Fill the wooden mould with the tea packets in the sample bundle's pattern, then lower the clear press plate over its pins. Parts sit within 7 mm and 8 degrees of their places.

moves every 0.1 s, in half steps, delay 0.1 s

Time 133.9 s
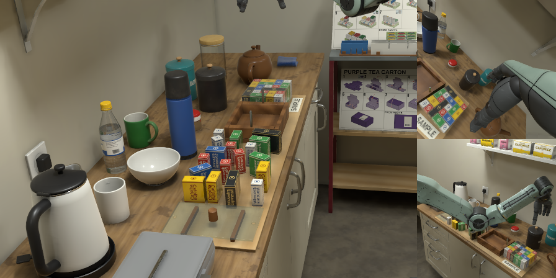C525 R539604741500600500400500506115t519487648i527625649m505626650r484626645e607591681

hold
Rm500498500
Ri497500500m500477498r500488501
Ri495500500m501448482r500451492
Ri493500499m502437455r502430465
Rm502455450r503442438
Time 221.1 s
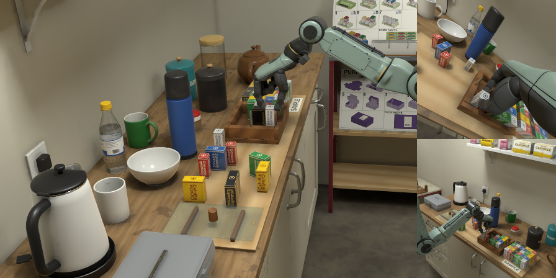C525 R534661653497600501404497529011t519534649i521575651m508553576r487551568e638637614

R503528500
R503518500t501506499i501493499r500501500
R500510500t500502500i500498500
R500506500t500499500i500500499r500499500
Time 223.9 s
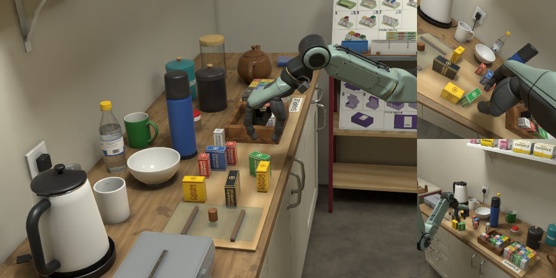C525 R524659596496600502404496529021t519528649i520584651m508553589r487549579e635636605

R485516419
R490522445499498499500
R496524472
R498516490
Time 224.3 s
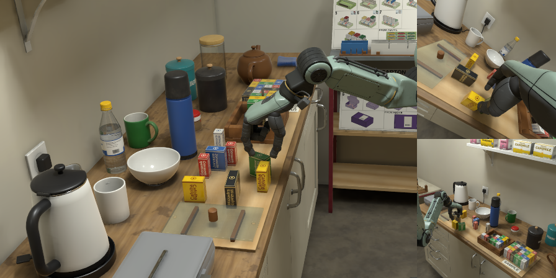C525 R522663581497600502404496528021t519528649i520584651m508553589r487549579e631635601

hold
hold
hold
R500512500
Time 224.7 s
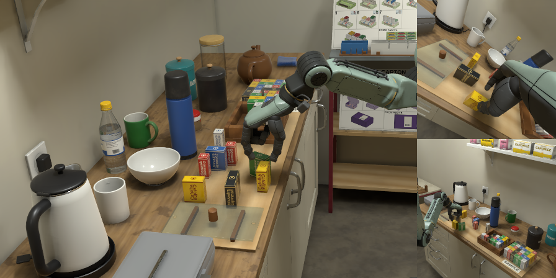C525 R521664580497600501404496528021t519528649i520584651m508553589r487549579e631635601

R500524500
R501528501
R501526501t500502500i500496500
R500520500t500506500i501493500
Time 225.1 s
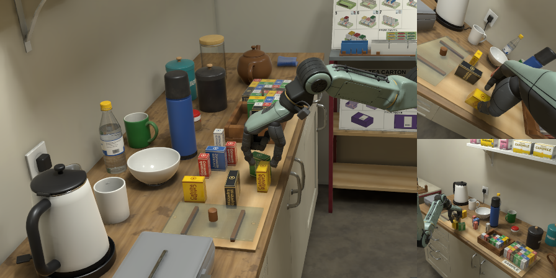C525 R522669580497600501404497528021t519528649i520584651m508553589r487549579e632636602

R500510500i501493500
Rt500505500i501493500
Rt500505500i501493500
R500500500t500502499i500496499
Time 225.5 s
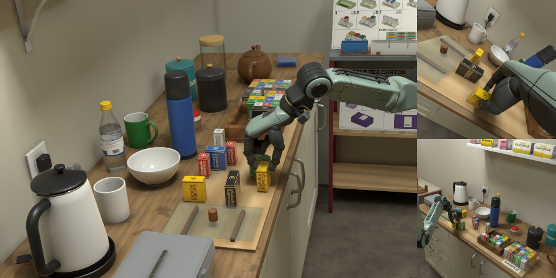C525 R521671580497600501404496528012t519534649i521577651m508553589r487549579e633636602

Rt501506498i501493498m500500498r500500498
Rt501508497i501492497m500500496r500500496
Rt501509498
R500496500t501510498i501492498m500500496r500500497
R500482500t501509498m500500496r500500497
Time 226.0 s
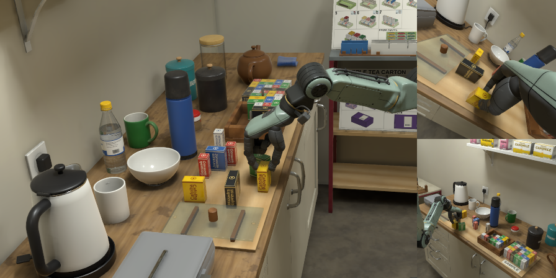C525 R521671580497600501404496528011t519534648i521575650m508553586r487549576e633636602

R500462500i501491498m500500496r500500497
R500436500m500500496r500500497
R500416503500500500500m500500496r500501497
R501416525
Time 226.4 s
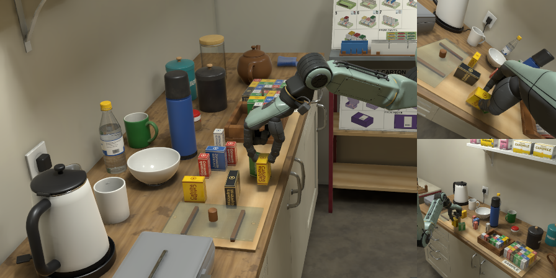C525 R522663580496600501404496528011t519534648i521575651m508553581r487549572e631636601

R502428551m500500497r500501497
R506454576
R509478594m500501498r500501498
R510494604
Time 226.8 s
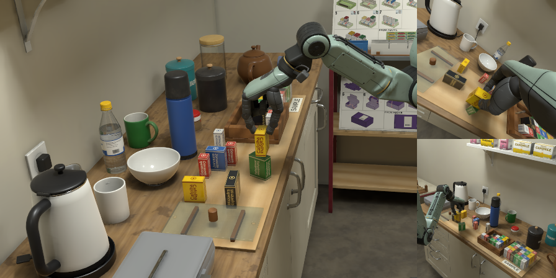C525 R522648590496600501404496527011t519534648i521575651m508553577r487550569e627635602

R509498603
R509500603
R508500604
R509500603
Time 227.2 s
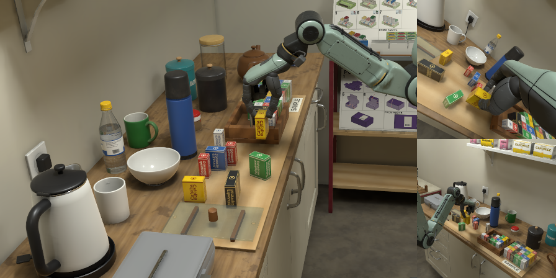C525 R524647613496600501404496527011t519534648i521575651m508554576r487551568e630636608

R508500602
R508500602
R509500603
R510500599
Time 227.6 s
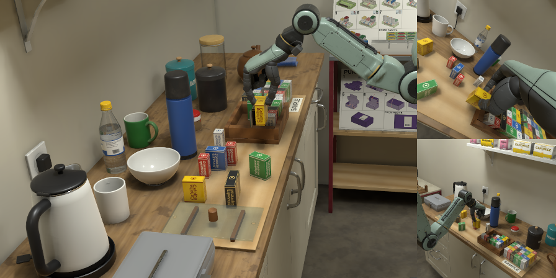C525 R526647634496600501404496527011t519534648i521575651m508554576r487551568e629635613

R508502592
R505504569
R503506544
R502504521
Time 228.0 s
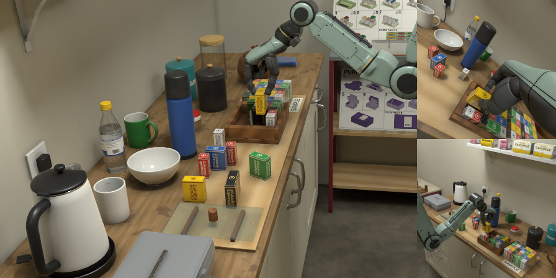C525 R528647656496600500404496527011t519534648i521575651m508554576r487551568e627634619

hold
hold
hold
R499506499501500501500
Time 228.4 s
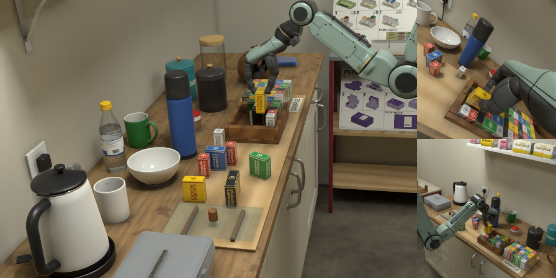C525 R528648659496600501404496527011t519534648i521575651m508554576r487551568e627634620

R499514499502500504500
R500522500
R503528500
R501530501
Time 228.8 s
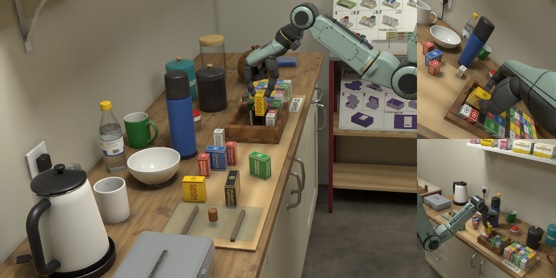C525 R528651659495600502404494527011t519534648i521575651m508554576r487551568e629635619

R503532503
R503534503
R501532501
R503524500
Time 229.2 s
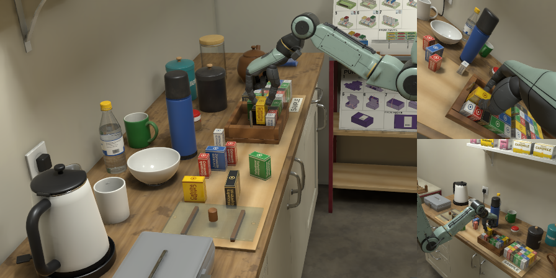C525 R528658659495600502404495527011t519534648i521575651m508554576r487551568e632635618

R503518500t500506499i501493498r500501500
R501512499t500502500i500498500
R500508500t500499500i500501500r500499500
R500504500r500499500
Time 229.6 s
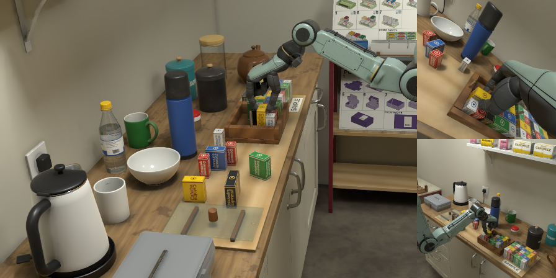C525 R528663659495600502404494527012t519533649i521576651m508554576r487552568e634636617

Rt500499500i500501500
hold
Rt500497500i499503500
Rt500493500i499508499m500499503r500499503
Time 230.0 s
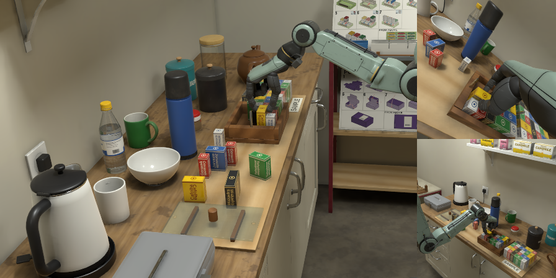C525 R528663659495600502404494527014t519533649i521578651m508554576r487551568e634636617

Rt501489500i499508499m500498505r500499506
Rt501490500m500499509r500498508
Rt501492500m500499509r500499507
R500498500t500502500i500498500m499500508r500499506
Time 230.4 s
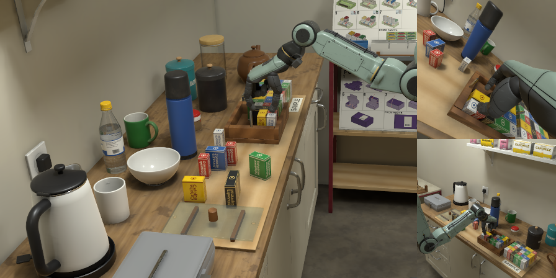C525 R528663659495600502404494527026t520524649i520586650m508552582r487549574e634636617

R500486500t500507500i501496500m499500504r500500503
R497470494t500512499i501493499m500501498r500501498
R483464471t500509499i501493499m500500496r500500496
R466466448499500499500t499500500i499501500m500500502r500500501
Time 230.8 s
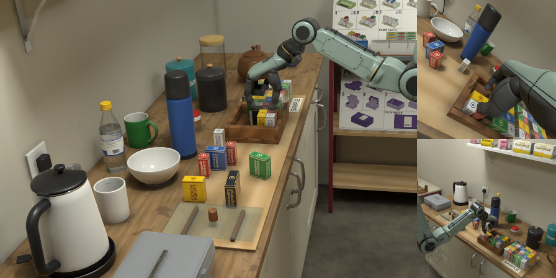C525 R528660659495600502404494527020t520528648i520582650m508552588r487549578e633636617

R454478431m500500503
R450492422r500500503
R448500417m500501501
R448500417
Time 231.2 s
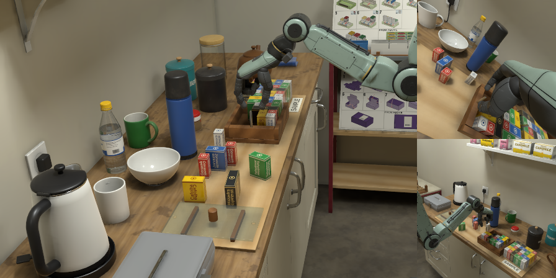C525 R519655644495600501404495528020t519529648i520583650m508552589r487548579e627635615

R448500417
R448506420
R454522428499500499500
R460534440
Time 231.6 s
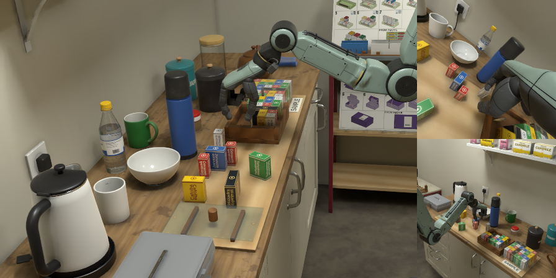C525 R508656626496600502404495528021t519529648i520584650m508552589r487548579e619633612

R477538463
R492532485
R500520497
hold
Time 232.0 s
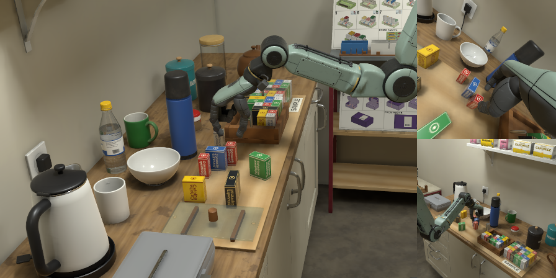C525 R502663617497600501404496528021t519529648i520584650m508552589r487548579e617632609

hold
hold
R500512500
R500524503500498500500
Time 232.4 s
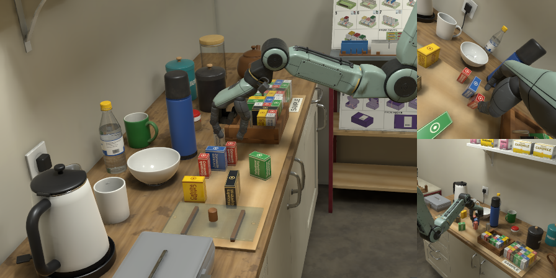C525 R502664617496600501404496528021t519529648i520584650m508553589r487548579e617632609

R500528503
R501526501t500501500i500499500
R500518500t500505500i500496500
R500510500
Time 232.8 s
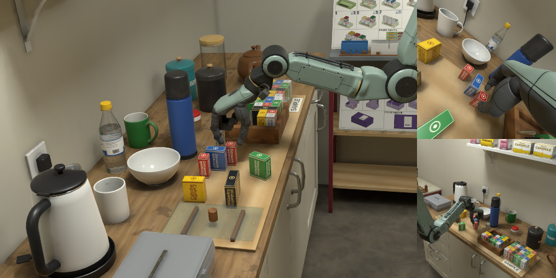C525 R502670617496600501404496527020t519529648i520584650m508553589r487548579e618632609

Rt500504500i500496500
Rt500503500i500496500
Rt500503500i500496500
Rt500504500i501495500
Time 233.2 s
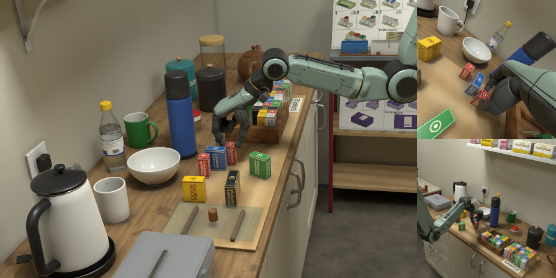C525 R502671617496600501404496527013t519534648i520579650m508553589r487548579e619633609

Rt500501499i500498499
Rt501505498i501495498m500500497r500500498
R500498500t501507498i501493498m500500496r500500496
R500482500i501494499
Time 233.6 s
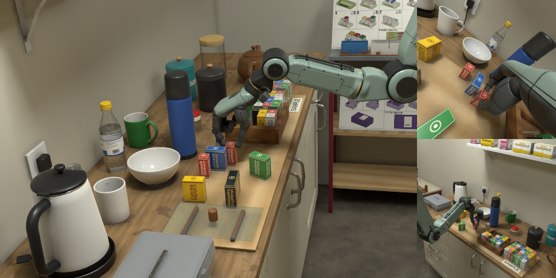C525 R502671617496600501404496527012t519534648i521577650m508553589r487548579e619633609

R500460500m500500496r500500496
R500434500m500500496r500500497
R501410501m500500496r500500497
R505400513m500500496r500501497
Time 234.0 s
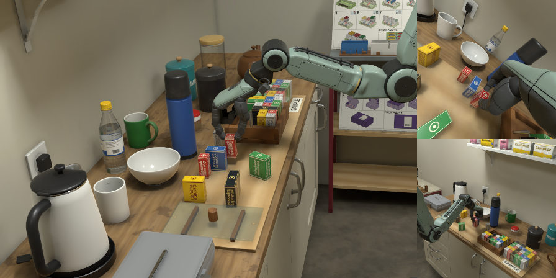C525 R502662617496600501404496527011t520535648i521577650m508553583r487548574e617632609

R511406529
R523430558m500500497r500501497
R535458583m500500497r500501497
R541480594
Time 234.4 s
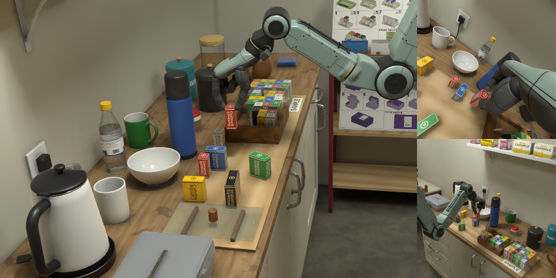C525 R505643624496600501404495527011t520535648i521577650m508553579r487550570e612630612

R543492599m500501498r499501498
R543500599
R541504597
R540512593
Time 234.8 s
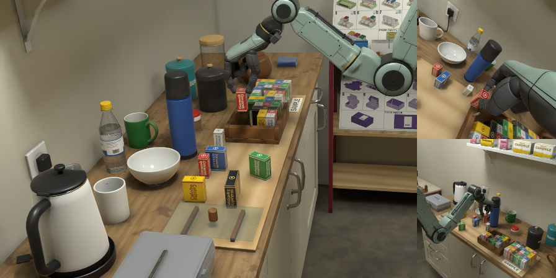C525 R514641646496600501404496527011t520535648i521577650m508554576r486551567e616631619

R535522583
R524532554
R511534524
R505522507
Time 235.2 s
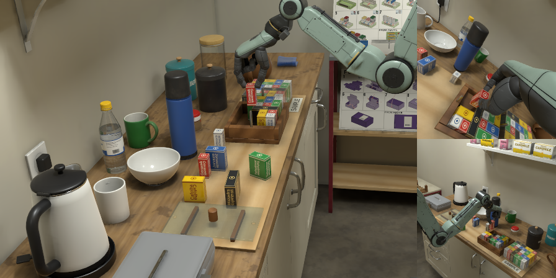C525 R521645663496600500404496527011t520535648i521577650m508554576r486551567e620632624

hold
hold
R500506500503502503500
R503514500503504506500
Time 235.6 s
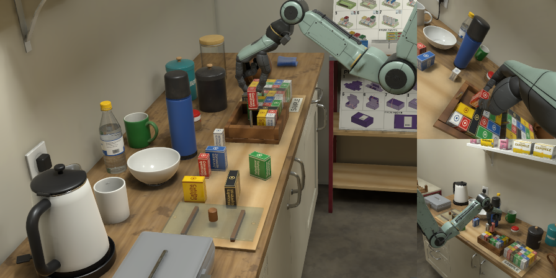C525 R522648664496600501404496527011t520535648i521577650m508554576r486551567e621632624

R501522499
R501528499
R501532501
R503532503
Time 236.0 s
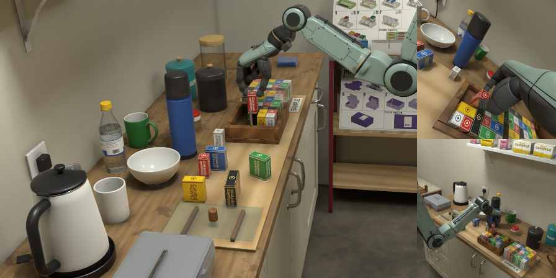C525 R522652664494600502404493528011t520535648i521577650m508554576r486551567e625633622

R503532500
R501532499
R503526500
R504520501t501504499i500495499r500501500
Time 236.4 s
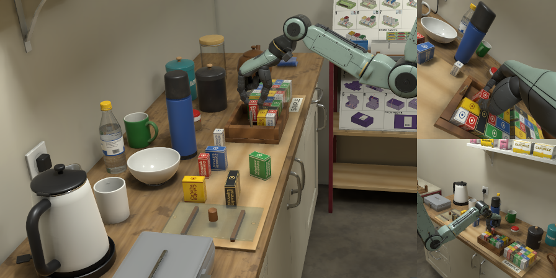C525 R523660664494600502404493528011t520535648i521577650m508554576r486551567e627634620

R501512501t500501500i500498500r500501500
R500506500t500499500i500501500r500499500
R500502500r500499500
Rt500499500i500501500
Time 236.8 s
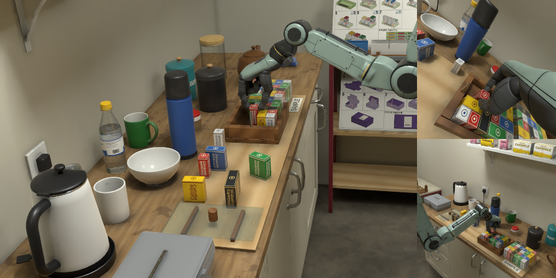C525 R523663664494600502404493528013t520534648i521578650m508554576r486551567e628634620

Rt500499500i500501500
Rt500497500i500503500
Rt500494500i499506500m500499503r500499504
Ri499506500m500500507r501499506
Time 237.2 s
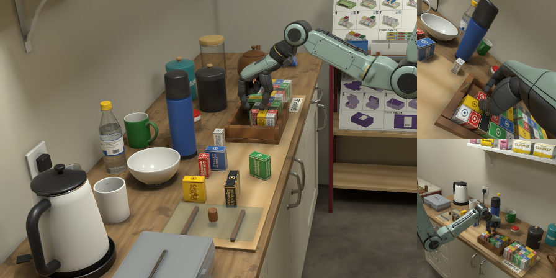C525 R523663664494600502404493528015t519533648i521580650m508554576r486551567e628634620

Rm500500507r501497508
Rm500500507r500499507
R500498500t500499501m500500503r500500506
R499486499t500495501i500504500m500500503
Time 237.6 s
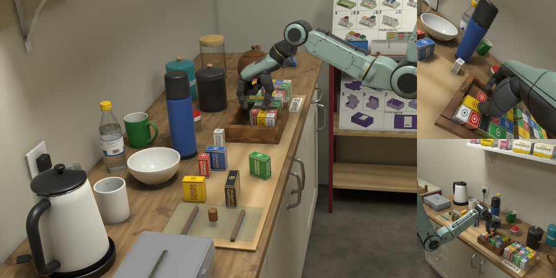C525 R523663664494600502404493528023t519528648i520586650m508553583r487548575e628634620

R495472493497500500500t500492500i500507500m500500503r500500502
R482466470494500500500t500490500i499510500
R466468445493500502500t500491500i499508500m500499503
R456478427493500502500i500505500
